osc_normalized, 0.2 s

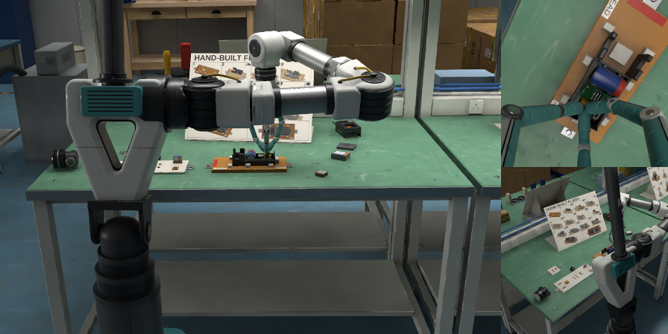R 370 -332 858, 0 0 -100, 100 6 0, 1, tips 0 -9 198, 6 4 198, -3 2 197. Base. Camera -1201 -416 1398, 93 8 -35, 8 -100 -2

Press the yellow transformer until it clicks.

[-0.008, -0.011, -0.012, 0.001, -0.001, -0.061, 0.71, 0.000, -0.031, 0.006, 0.035, 0.020, 0.012, -0.037, 0.021, 0.008, 0.000, 0.000, 0.000]
